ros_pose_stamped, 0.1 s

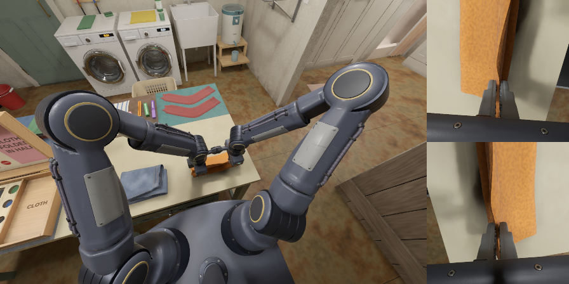R 348 -198 898, 12 0 -99, 99 0 12, 5. L 348 -44 897, 12 0 -99, -99 0 -12, 5. Base. Head -16 56. Camera 41 -21 1556, 54 -16 -83, -28 -96 0
right_pose: {position: {x: 0.3482, y: -0.1976, z: 0.8978}, orientation: {x: 0.707, y: 0.704, z: 0.044, w: 0.044}}
right_gripper: {position: 0.0047}
left_pose: {position: {x: 0.3480, y: -0.0437, z: 0.8975}, orientation: {x: -0.706, y: 0.706, z: -0.045, w: 0.042}}
left_gripper: {position: 0.0047}
base: {forward: 0.0000, left: 0.0000, turn_left: 0.000}
head: {pan: -0.282, tilt: 0.971}

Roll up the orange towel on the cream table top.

right_pose: {position: {x: 0.3299, y: -0.1982, z: 0.8900}, orientation: {x: 0.707, y: 0.705, z: 0.037, w: 0.039}}
right_gripper: {position: 0.0052}
left_pose: {position: {x: 0.3292, y: -0.0439, z: 0.8893}, orientation: {x: -0.706, y: 0.706, z: -0.037, w: 0.038}}
base: {forward: 0.0000, left: 0.0002, turn_left: 0.000}
